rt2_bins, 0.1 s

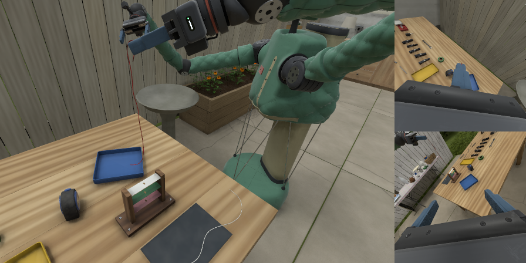R 851 49 359, 3 91 -41, 95 -15 -28, 110. L 760 697 457, 87 -21 -45, -23 -97 0, 0. Camera 715 1076 534, -15 -82 -55, -99 14 7

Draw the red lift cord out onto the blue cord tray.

0 128 128 128 128 128 128 0 132 120 128 128 130 129 255
